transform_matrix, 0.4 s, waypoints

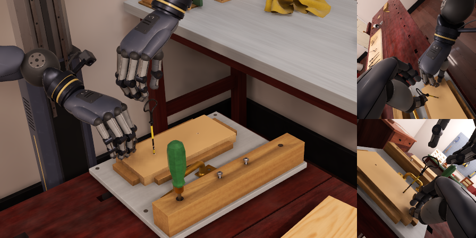R 432 -91 38, 36 14 -92, 86 32 39, 1, tips 15 40 124, 21 56 125, 4 56 125, -12 57 121, -28 58 110. L 452 -50 161, 0 1 -100, -1 100 1, 29, tips 15 -25 125, 21 -69 125, 4 -69 125, -12 -69 122, -27 -71 109. Base. Camera 1218 -511 617, -71 49 -51, 60 80 -6
right matrix: -0.346 0.865 0.363 0.432 0.938 0.318 0.138 -0.091 0.003 0.389 -0.921 0.038; gripper: 0.001; thumb: 0.015 0.040 0.124; index: 0.021 0.056 0.125; middle: 0.004 0.056 0.125; ring: -0.012 0.057 0.121; little: -0.028 0.058 0.110
left matrix: -1.000 -0.012 0.004 0.452 -0.012 1.000 0.010 -0.050 -0.004 0.010 -1.000 0.161; gripper: 0.029; thumb: 0.015 -0.025 0.125; index: 0.021 -0.069 0.125; middle: 0.004 -0.069 0.125; ring: -0.012 -0.069 0.122; little: -0.027 -0.071 0.109
base: 0.000 0.000 0.000

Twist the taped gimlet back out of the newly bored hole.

right matrix: -0.345 0.869 0.355 0.431 0.939 0.319 0.130 -0.093 0.000 0.378 -0.926 0.029; gripper: 0.018; thumb: 0.015 0.022 0.126
left matrix: -0.716 0.698 0.005 0.456 0.698 0.716 0.005 -0.042 0.000 0.007 -1.000 0.160; middle: 0.005 -0.070 0.125; little: -0.027 -0.072 0.109
